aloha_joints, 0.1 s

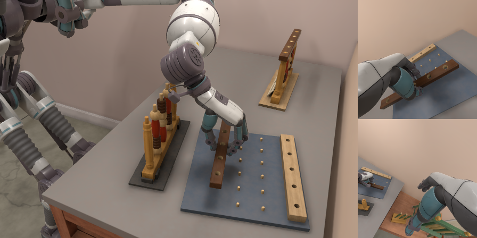R joints 130 64 -49 105 -98 107 -145, 644 -391 512, 0 0 -100, 100 0 0, 119, tips 21 -14 152, 30 130 154, 6 130 155. L joints 126 22 -102 97 55 -80 96, 811 -39 82, 1 -1 -100, -97 -26 -1, 23, tips 22 -36 153, 34 -80 155, 9 -80 154. Torso joints 376. Base. Camera 1012 -674 627, -38 73 -57, 89 46 0
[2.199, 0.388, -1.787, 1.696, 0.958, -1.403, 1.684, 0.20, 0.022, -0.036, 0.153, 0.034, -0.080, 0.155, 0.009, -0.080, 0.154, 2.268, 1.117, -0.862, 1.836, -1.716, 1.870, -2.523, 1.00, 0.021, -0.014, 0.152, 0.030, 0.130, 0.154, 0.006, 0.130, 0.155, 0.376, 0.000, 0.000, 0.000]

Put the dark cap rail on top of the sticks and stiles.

[2.250, 0.408, -1.751, 1.764, 1.020, -1.460, 1.682, 0.07, 0.025, -0.065, 0.143, 0.032, -0.064, 0.150, 0.008, -0.066, 0.149, 2.261, 1.121, -0.863, 1.841, -1.716, 1.865, -2.521, 1.00, 0.021, -0.014, 0.152, 0.030, 0.130, 0.154, 0.006, 0.130, 0.155, 0.379, 0.000, 0.000, 0.000]
